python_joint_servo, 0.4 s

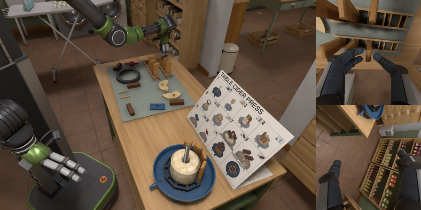R joints -8 -17 133 0 -106 0, 458 -169 220, 76 10 -64, 63 9 77, 126, tips 0 -75 146, 12 74 147, -12 74 147. L joints 67 31 61 -38 -80 -106, 253 791 119, 0 0 -100, -75 66 0, 23, tips 0 20 145, 12 -20 146, -12 -20 146. Torso joints 748. Base. Camera 818 -306 773, -36 65 -67, 87 49 1
right.servo_j([-0.132, -0.289, 2.317, 0.001, -1.848, -0.002])
right.gripper.move(0.126)
right.move_thumb(0.000, -0.075, 0.146)
right.move_index(0.012, 0.074, 0.147)
right.move_middle(-0.012, 0.074, 0.147)
left.servo_j([1.165, 0.539, 1.073, -0.666, -1.401, -1.847])
left.gripper.move(0.023)
left.move_thumb(0.000, 0.020, 0.145)
left.move_index(0.012, -0.020, 0.146)
left.move_middle(-0.012, -0.020, 0.146)
torso.move(0.748)
base.move(0.000, 0.000, 0.000)

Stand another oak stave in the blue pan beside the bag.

left.servo_j([1.165, 0.540, 1.061, -0.668, -1.391, -1.839])
left.gripper.move(0.010)
left.move_thumb(0.000, 0.012, 0.145)
left.move_index(0.012, -0.014, 0.146)
left.move_middle(-0.012, -0.014, 0.146)
